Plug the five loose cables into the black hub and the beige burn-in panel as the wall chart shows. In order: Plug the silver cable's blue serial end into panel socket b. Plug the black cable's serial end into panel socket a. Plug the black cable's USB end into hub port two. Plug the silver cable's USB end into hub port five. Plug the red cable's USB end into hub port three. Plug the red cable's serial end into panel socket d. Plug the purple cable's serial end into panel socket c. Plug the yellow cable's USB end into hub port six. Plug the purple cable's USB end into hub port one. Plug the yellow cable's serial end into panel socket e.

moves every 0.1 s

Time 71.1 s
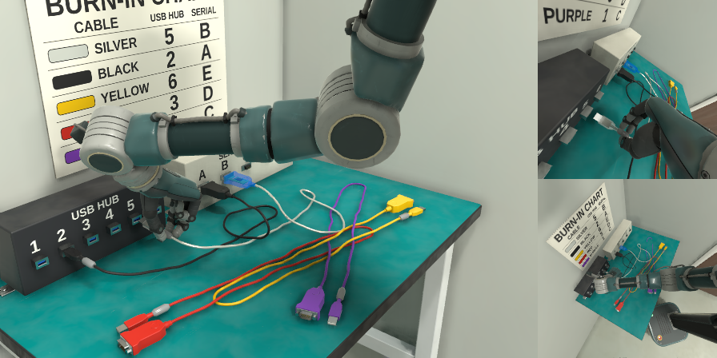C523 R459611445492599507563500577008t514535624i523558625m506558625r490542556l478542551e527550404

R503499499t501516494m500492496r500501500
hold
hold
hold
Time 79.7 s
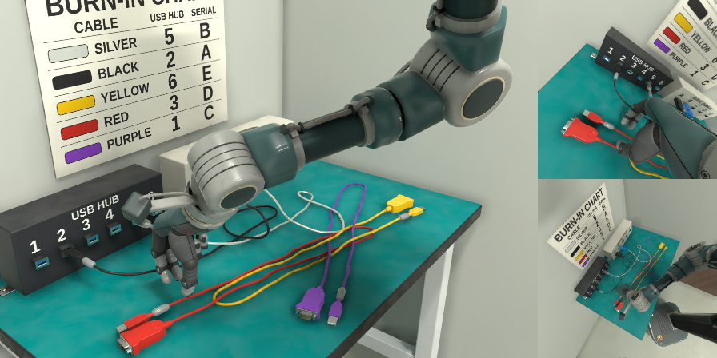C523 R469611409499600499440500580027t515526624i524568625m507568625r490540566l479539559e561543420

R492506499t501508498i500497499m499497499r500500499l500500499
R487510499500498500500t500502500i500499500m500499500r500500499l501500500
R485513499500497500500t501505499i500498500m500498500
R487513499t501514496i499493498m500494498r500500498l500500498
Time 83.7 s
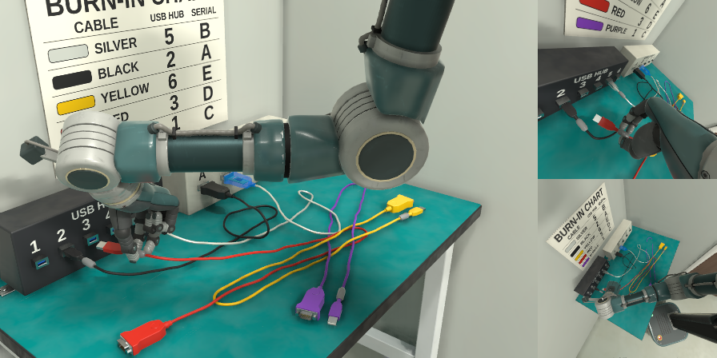C523 R453605420493600504539499592008t514534624i524558625m506558625r490543556l478542551e532553396

R491506511501525501500
R488512513501521501500
R486515514500516501500
R489511511500509501500
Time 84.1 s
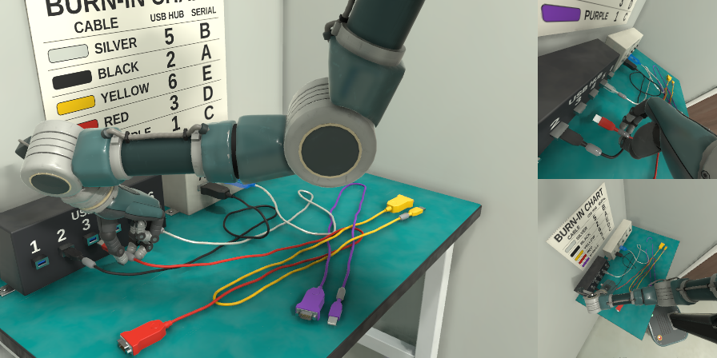C523 R447610426493600506562499578008t514534624i524558625m506558625r490543556l478542551e518551392

R493504507500504501500
R497500503
hold
hold
hold
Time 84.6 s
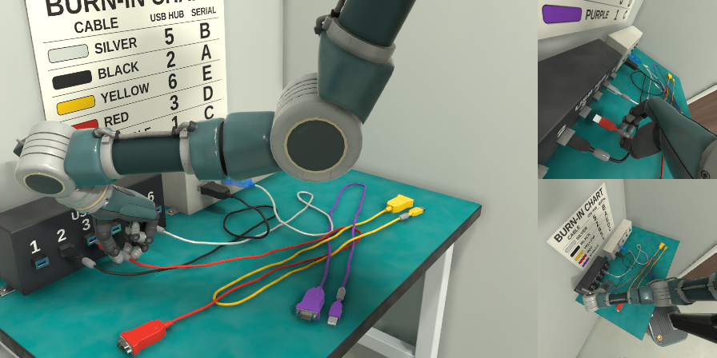C523 R446611428493600507564499577008t514534624i524558625m506558625r490543556l478542551e515549392

hold
R500499501495500503500
R499499503490500506500
R499499504487500507500
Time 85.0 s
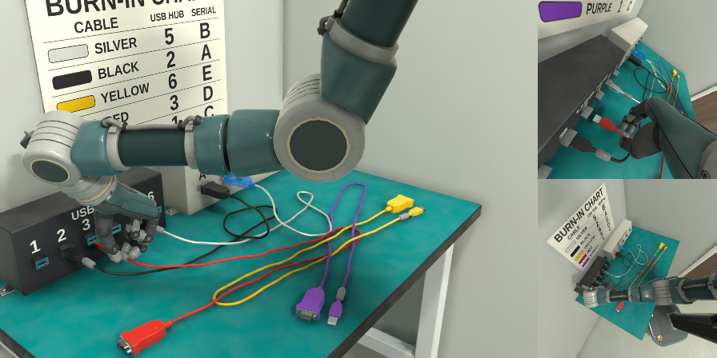C523 R445611428488599497564510577008t514534624i524558625m506558625r490543556l478542551e516550393

R500499503488500506500
R499498502492500504500
R499499501
hold
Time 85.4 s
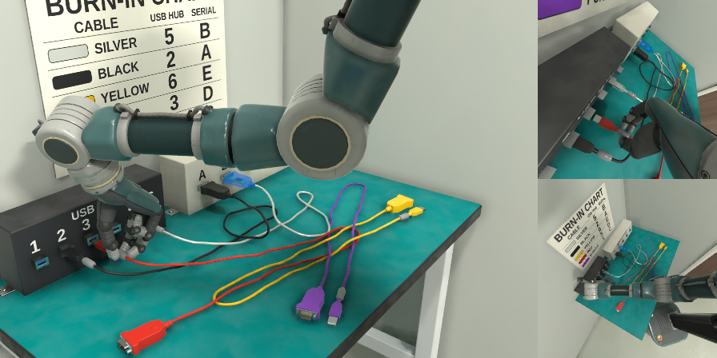C523 R444611429483598488563520575008t514534624i524558625m506558625r490543556l478542551e517550395

R500499500
hold
hold
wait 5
R501500500
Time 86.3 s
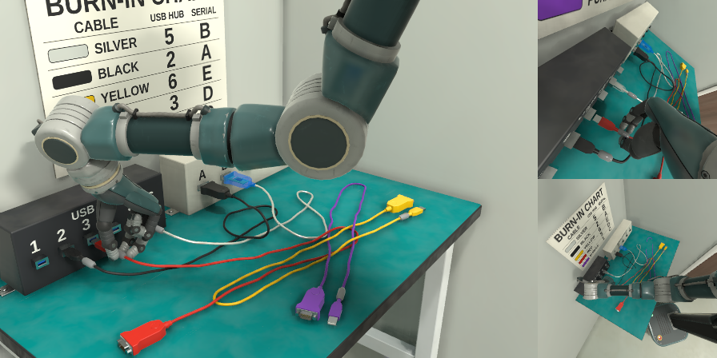C523 R444611429483598488563520575008t514534624i524558625m506558625r490543556l478542551e517550395

R500500500
R499499501
R499499501
R499499501
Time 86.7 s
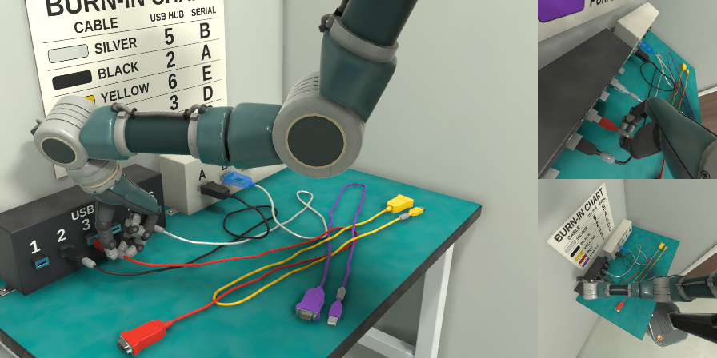C523 R443611430483598488563520575008t514534624i524558625m506558625r490543556l478542551e516550395

R498499501
R498499501
R498499501
R498499501
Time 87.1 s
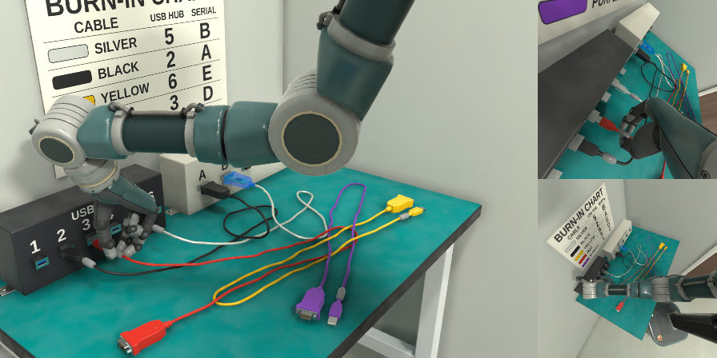C523 R443611431483598488563520575008t514534624i524558625m506558625r490543556l478542551e515549395

hold
hold
R497498501499500500500t503518493i498491496m500490495
R495497503t504527489i497486495m499486493
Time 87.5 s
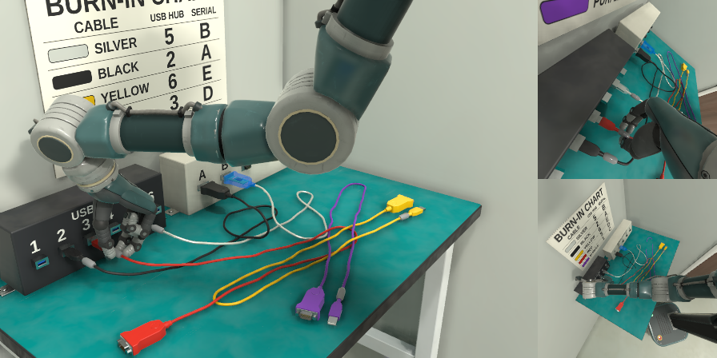C523 R442611431484598487563521575008t514535624i523557625m506558625r490543556l478542551e514549396

R494497504t504528488i498486494m499485492
R494497504
R494497504i498486494
R492496505
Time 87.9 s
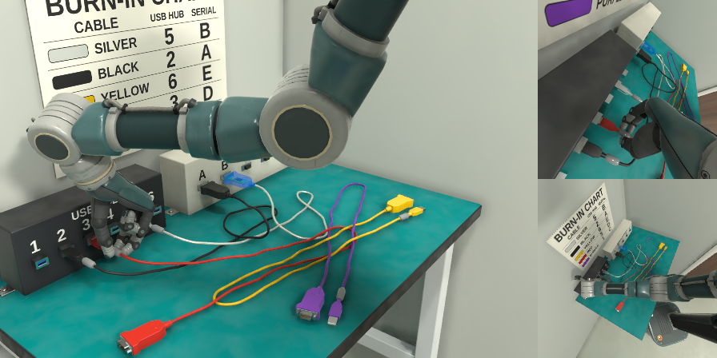C523 R441611431485598486563521575007t513535624i524557625m506558625r490543556l478542551e512548396

R491496506
R491497505
hold
Rt507528488
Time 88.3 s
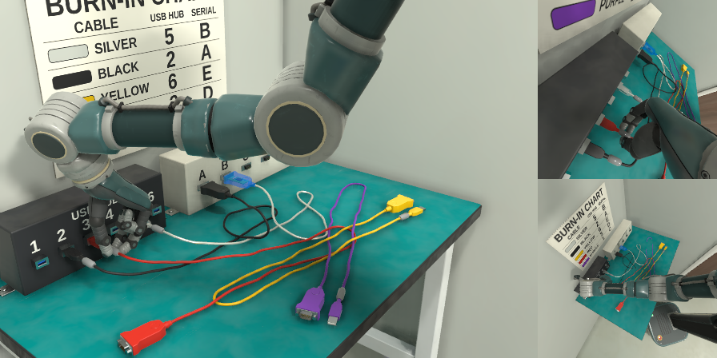C523 R440611432485598486564521574007t512535624i523557625m505558625r490543556l478542551e511547397

Rt506529487m499486493
hold
Rt504522491i498489496m500490495
R497497501t502508498i499496499m501496499
R500498499t501499500i500501500m501500500
R501498498t501498500m500501500
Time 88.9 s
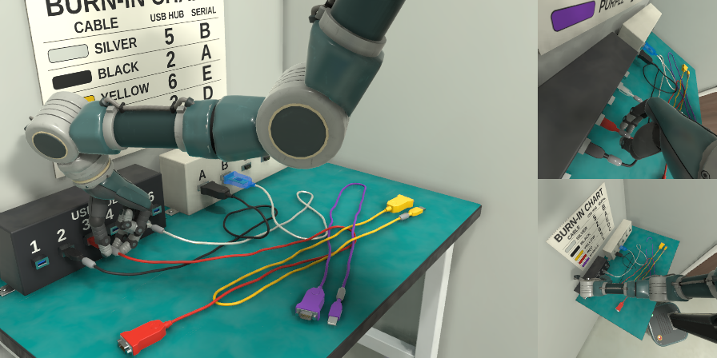C523 R440611432484598486563521575010t512534624i523558625m506559625r490543556l478542551e512547396

R502499497t501498500i500501500m500501500
R502498497t501498500i500502500m500502500
R503497497t501495500i500505499m500505499r500499501l500499501
R503496497t501490500i500512499m500512499r500500503l500500503
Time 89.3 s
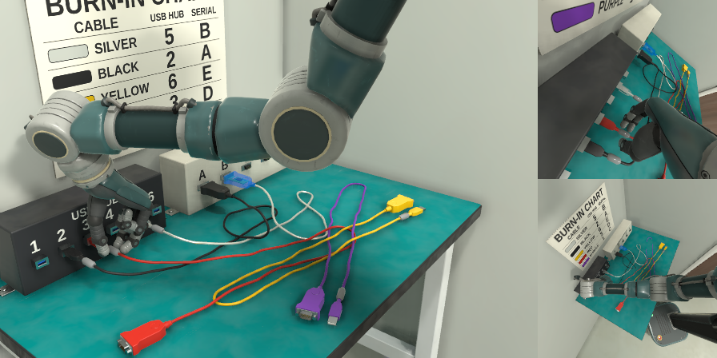C523 R440610432484598487563521575016t513531624i523562625m506563625r490543556l478542551e513548396

R504493497t502489501i500513500m500513500r500499504l501498505e503500504
R506486495500499500500m500508501r500498507l500499503
R509481493501498501500t501496500l501498504
R512484487504492503500r500500503
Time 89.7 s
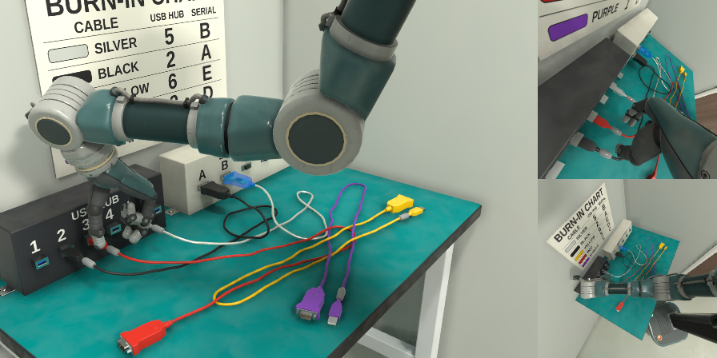C523 R443605430483598487562521576039t515520625i523574625m506574625r490541563l478540556e516549396

R515490482507486505500r500500502l501499503
R516495479509481508500
R517498478510478510500
R517500477511476510500r500499501
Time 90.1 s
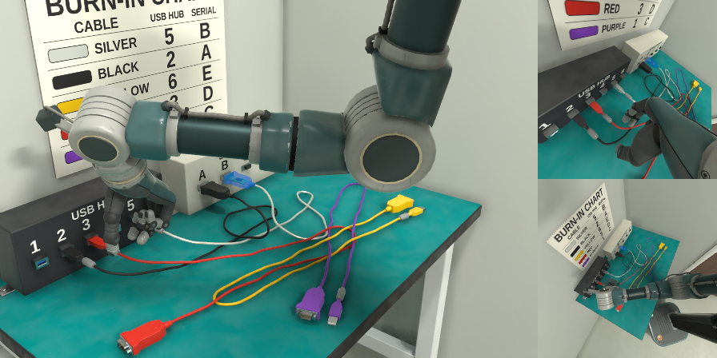C523 R450602421474596494534515593040t515520624i523574625m506574626r490541565l479539559e534554395

R516501477511476510500e550500511
R516501477511476510500
R516501478510476509500
R516503478507475506500
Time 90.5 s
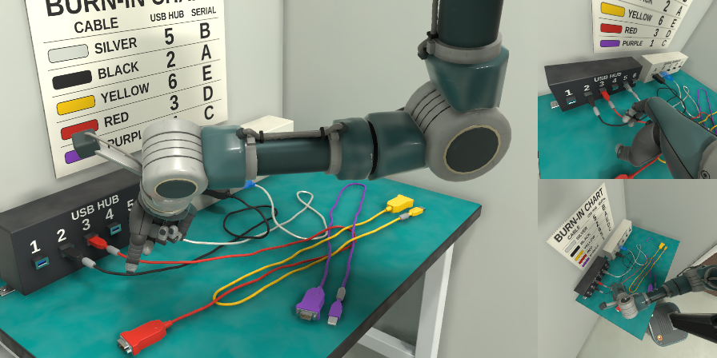C523 R455603413464593498503503600040t515520624i523575625m506574626r490540566l479539559e555553400

R516506478504474503500
R515509479502473500500e525485528
R515511479501473498500e518484531
R514511479501473497500e512483531
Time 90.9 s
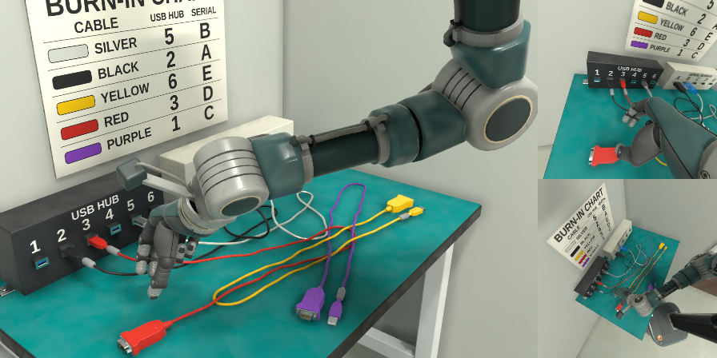C523 R462607403467593486460499592040t515520624i523575625m506574626r490540566l479539559e566547410

R514510479501474497500e508483529
R511508483501478497500
R508506487501484498500
R504503493500491499500
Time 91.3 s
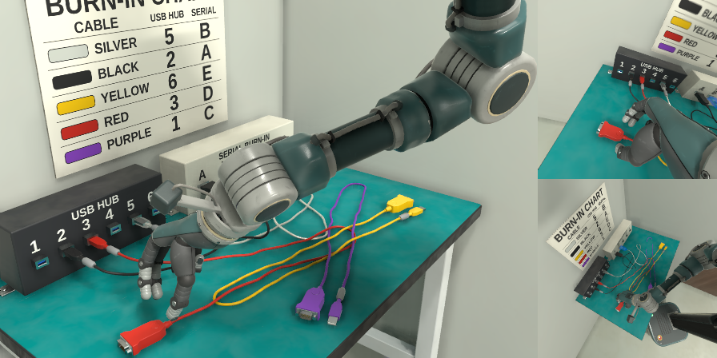C523 R467610396475595480436499577040t515520624i523575625m506574626r490540566l479539559e568542419

R502501497
hold
hold
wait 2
R495504499t500501500i500498500m500498500
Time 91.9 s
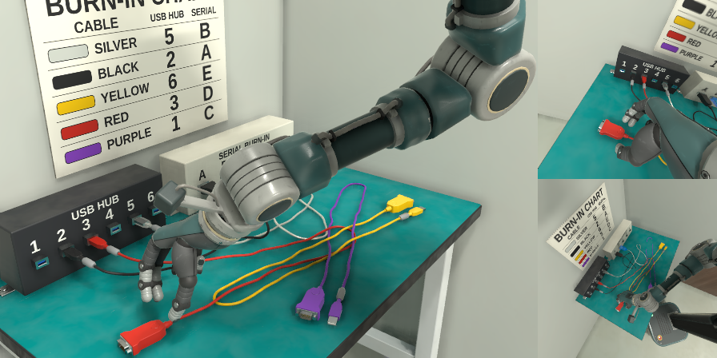C523 R466610396475595479435500576040t515520624i523574625m506574626r490540566l479539559e568541420

R490508498501499500500t501504500i500499500m500497499
R486513497501498500500t500501500m500499500
R484516498500498500500t500504500i500498500m500498500
R489516498t500499500i500499500m500501500
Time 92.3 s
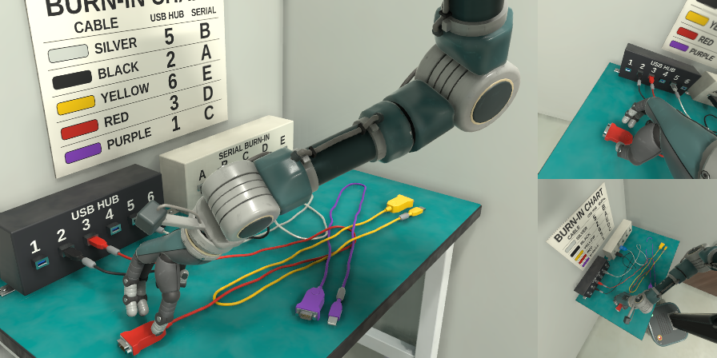C523 R461615395476595479433500574035t515522624i523573625m506572625r490540566l479539559e563544418

R496514499500499500500
R500511500m500501500
R501508500
hold
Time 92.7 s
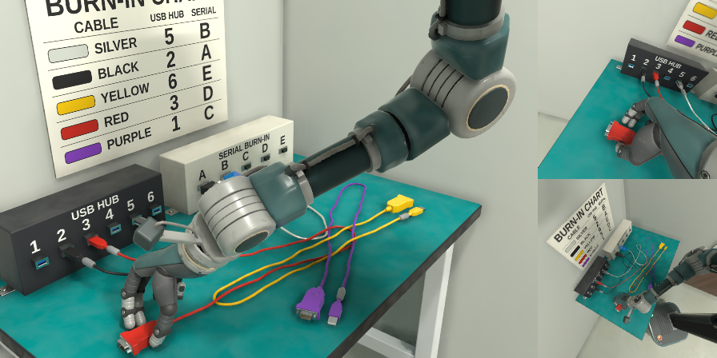C523 R460620395476595479432500574036t515521624i523572625m506573625r490540566l479539559e561545416

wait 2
R501501499t500504500i500496500m500495500
R501502499
Rt500504500i500496500
Rt500504500i500496500m500496500
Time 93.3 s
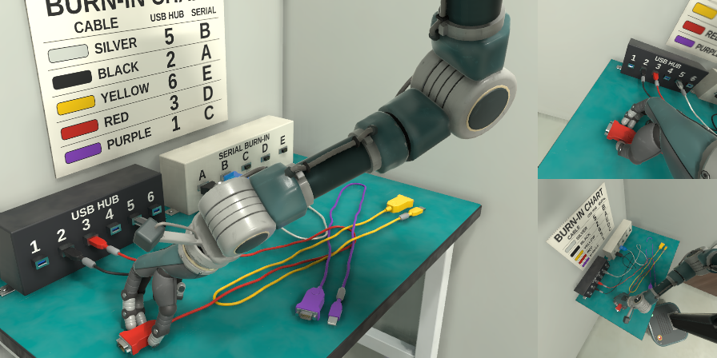C523 R460621395476595479432499574030t515524624i523569625m506570625r490540566l479539559e561545416

Rt500499500i500496500m500496500
Ri500501500m500496500
Rm500496500
Rm500496500
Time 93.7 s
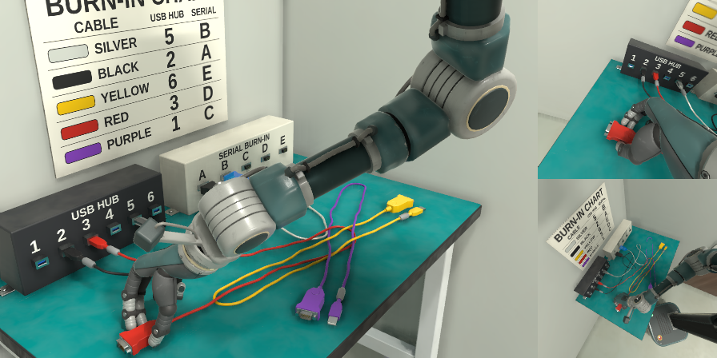C523 R460621396476595479432499574029t515523624i523569625m507566625r490540566l479539559e561545416

Rm500496500
Rt500508499i500496499m499498499r500500499
R500500499500500500500t501516497i499492499m499495498r500500497l500501498
Rt502521494i499490497m499492496l501500497
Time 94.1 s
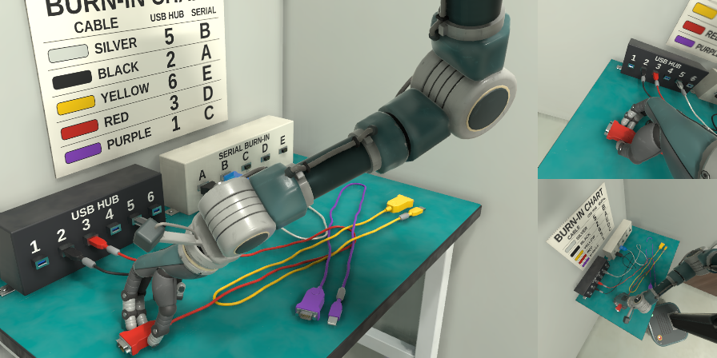C523 R460621395476595479432499574026t515525624i523567625m506565625r490540565l479539559e561545416

Rm500491497r500500497l501500497
Rt502520494i499490497m500489496r500500497l501501497
Rt501516496i499491498m500491497l500500498
Rt500507499i500496500m499496499r500500501l500499500
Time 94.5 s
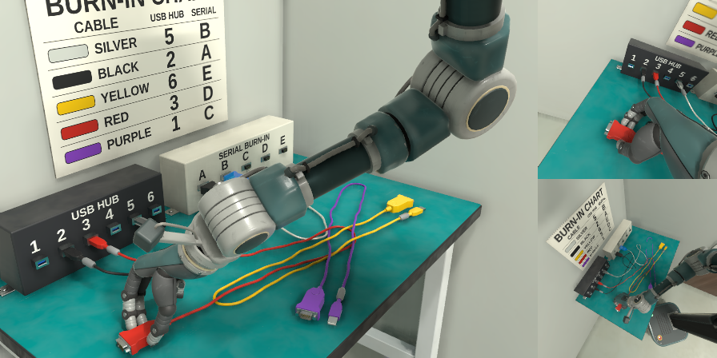C523 R460621395476595479432499574024t515526624i523567625m507565625r490540561l479540555e561545416

Rt500500499i500501500m499501500l500500502
Rt500499500i500502500m500502500l500500502
Rt500499500i500502500m500502500
Rt500499500i500502500m500503500
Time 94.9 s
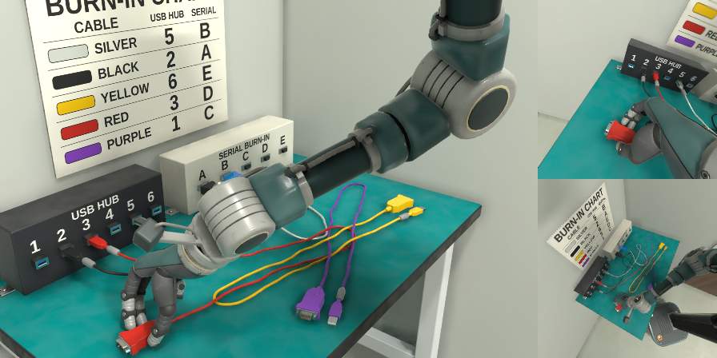C523 R460621395476595479432499574029t515524624i524569625m506567625r490540563l479539557e561545416

Rt500496500i500504500m500506500
Rt500496500i500504500m500508500r500500502l500500501
Ri500503500m500508501l500500502
Ri500502500m500506501r500500502
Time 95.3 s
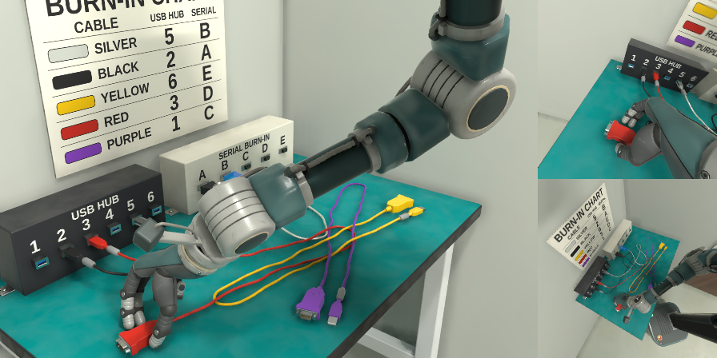C523 R460621395476595479432499574038t515520624i524573625m506574624r490540564l478539558e561545416

hold
Rt500499500r500500501l500500501
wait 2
R501502499t500502500i500499500m500501501
R502503499t500505500i500495500m500496500
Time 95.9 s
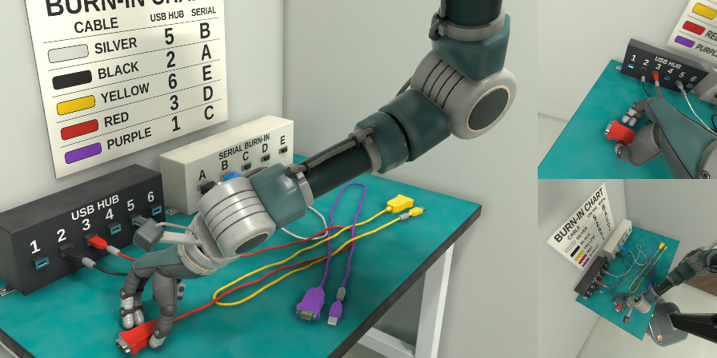C523 R460621396476595479432499574039t515520624i524573625m506576625r490540566l478539559e561545416

R502503499
Rt500504500i500495500m500496500
Rt500503500i500495500m500496500
R502503498t500503500i500496500m500496500
Rt500499500i500501500m499496500
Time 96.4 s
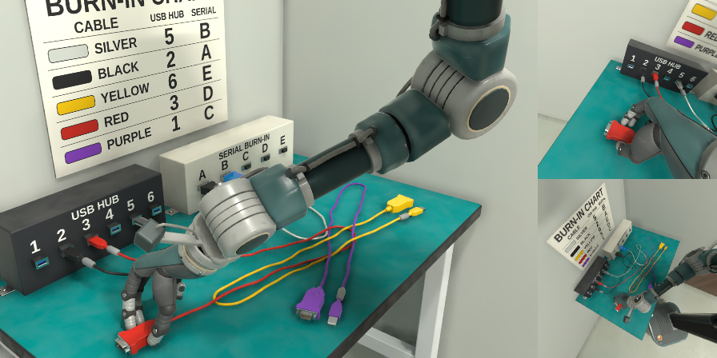C523 R459621396475595479432498574032t515524624i524568626m507573625r490540566l478539559e561545416

Ri500501500m499496501
Rm499496501
Rt500499500m500495500
Rm500495500
R502502498m500494500
R501501498
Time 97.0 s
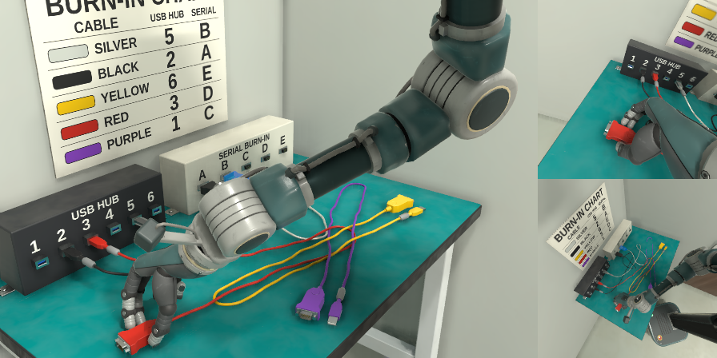C523 R460621396475595479432498574031t515523624i524568626m507569625r490540566l478539559e561545416

R501501499499500499500m499495500
Rm499495500
Rm500495500
R501501498m500495500
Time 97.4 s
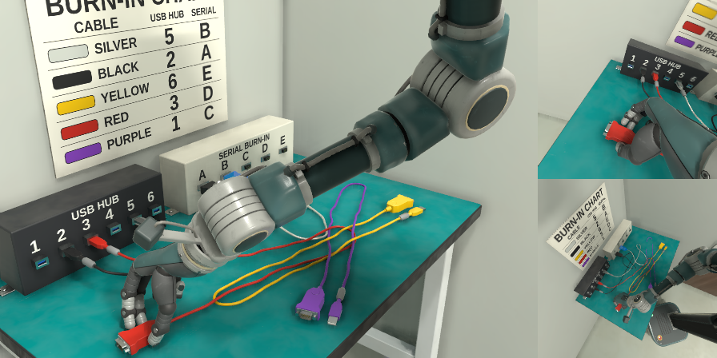C523 R459620396476595479432499574029t515522624i524568626m507565625r490540566l478539559e561545416

Rm500495500
Rt501508499i499496499m499497499
Rt501517496i499492498m499495497r500500497l501501498
R501501498500500499500t502523494i499490497m499491496
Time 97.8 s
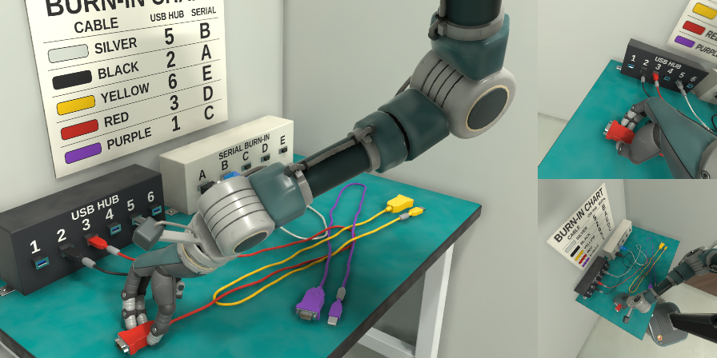C523 R459620396476595479432499574025t515525624i523566625m506564625r490540564l479539558e561545416

R501500498503500496500t501520494r500500497l501501497
R500499498506500493500t501520495i499490498m500489496r500500497
Rt501517496i499492498m500490496r500500497l500500498
R500499498t501513497i499493499m500492497r500500497l500500498
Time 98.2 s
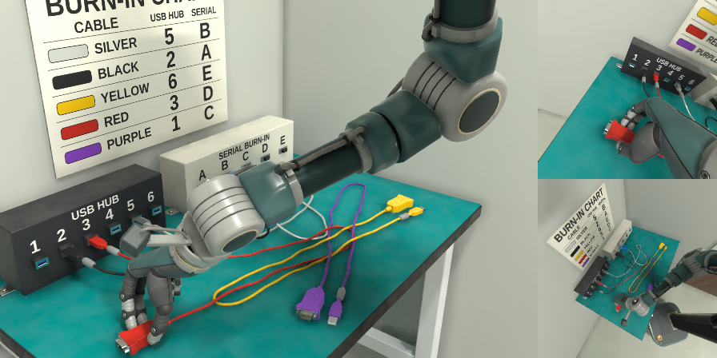C523 R460620396482597484432500574024t515525624i524566625m506563625r490540561l479540555e558546416

Rt501514497r500500497l500500498
Rl500501498
Rr500501498l500501498
hold
R500499499
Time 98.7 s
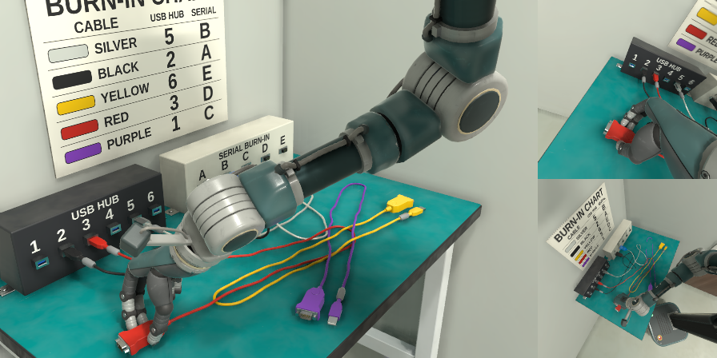C523 R460620396482597484432500574025t515525624i523566625m507563625r491541558l478541552e558546416

R500495499r499501499l500501498
R501489501500501500500
R505483508501503500500
R510480518501506500500r500502499
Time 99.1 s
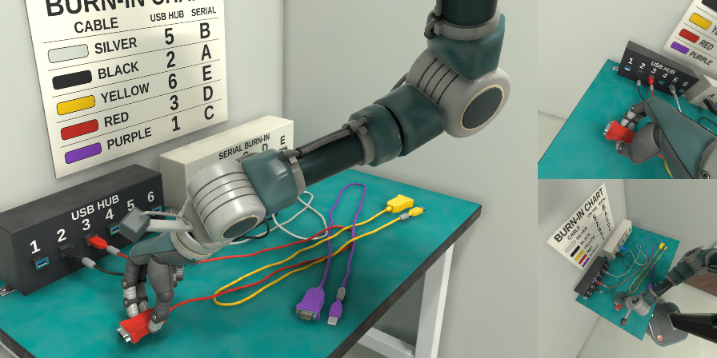C523 R460616397482597485434500575025t515525624i523566626m507563625r490541557l478542551e560545417

R516481531500511500500e515488516
R520483541500514500500
R522484546500515500500
R523485547500516501500
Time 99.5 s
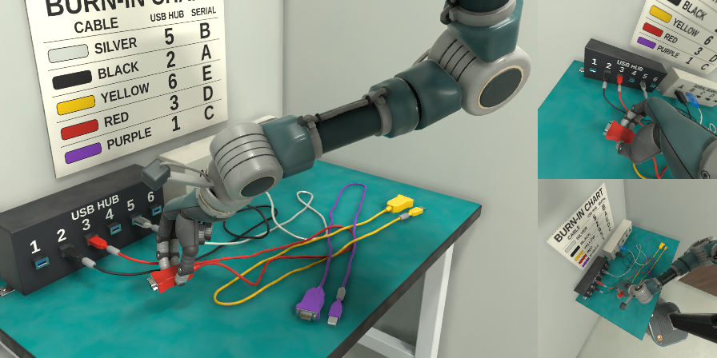C523 R468609413479597488449500586025t515525624i523566626m507563625r490543556l478542550e567540423

R523486547501516501500e519484511
R523487546501516500500t500516496i499493498e517484511
R522491547501515500500t500515496e515486509
R523496548501515500500e514488507
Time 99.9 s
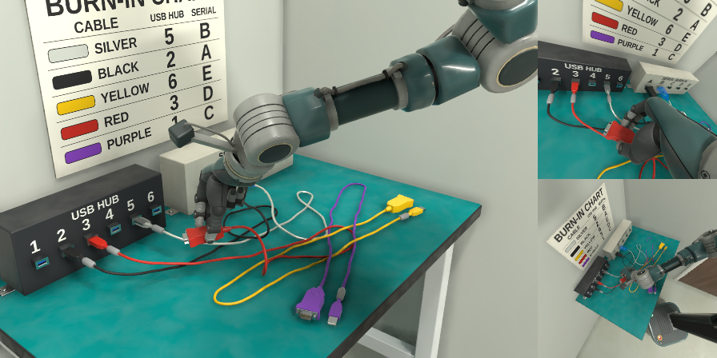C523 R478604437476597494473499596024t515525624i523565625m507563625r490543556l478542550e575533427

R523499548500515500500e512489506
R523500548500515500500e510490505
R523500548501514501500e508491505
R523500548501514501500e507491505
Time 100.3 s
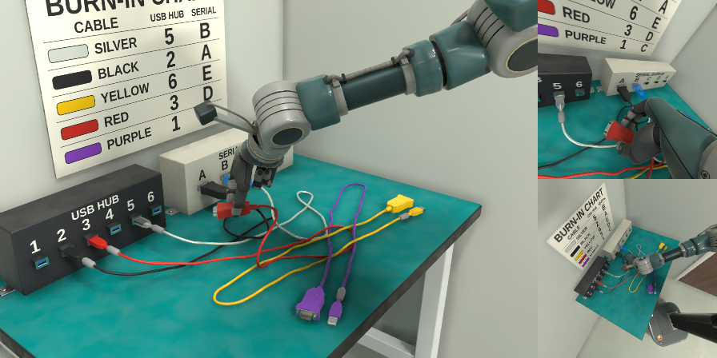C523 R488604458475597499494499600024t515525624i523565625m507563625r490543556l478542550e580529429

R523499548501514500500e504493505
R522499548501514500500e501494505
R522500548501514500500e499495506
R523500548501515500500e497496506
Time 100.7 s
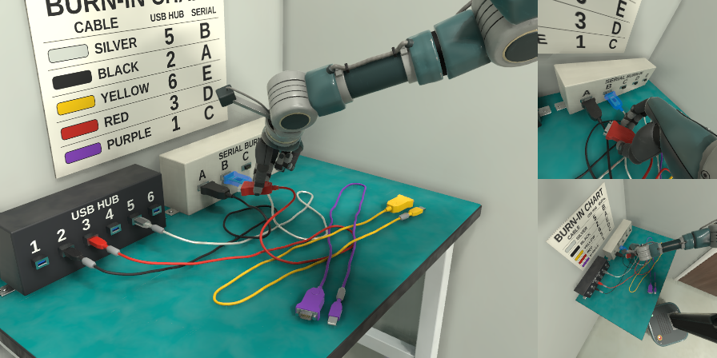C523 R497604476475597504512499599024t515525624i523565625m507563625r490543556l478542550e581526431

R523500548501515500500e495497507
R522499549500514500500
R522499549500514500500
R522499548501515500500t501518495i499492497m499491496
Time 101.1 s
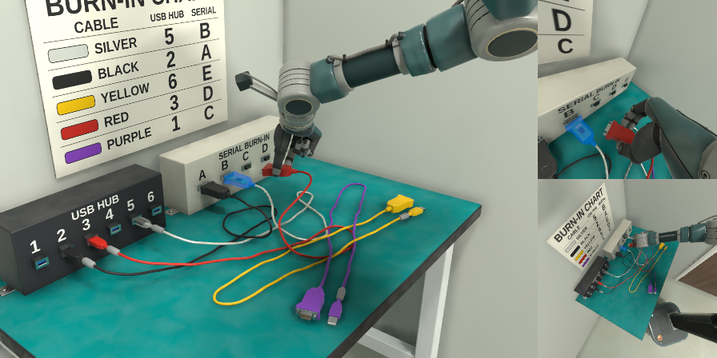C523 R508605500477597510535499594024t514525624i523565625m506563625r490543556l478542550e579525434

R520501546501515501500t502520494i499491497m499490496e481500510
R515505542501515501500t502521494e474502511
R505511535501515500500
R495515526501514500500
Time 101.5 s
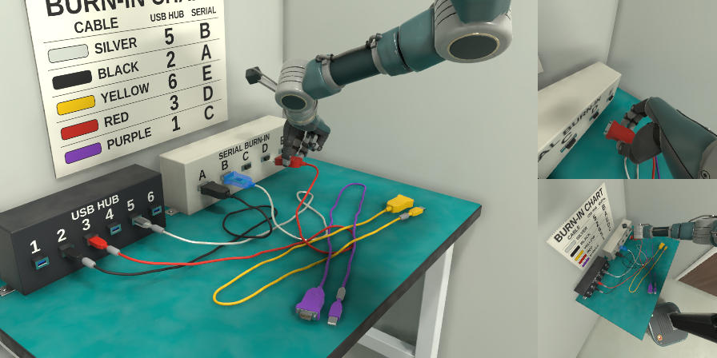C523 R513608518478596515554499584024t515525624i523565625m506563625r490543556l478542550e569526438

R491511516501509500500
R492504507
R496500502500501499500t501517496i499492498m500491497
Rt501514496i499494498m500493497
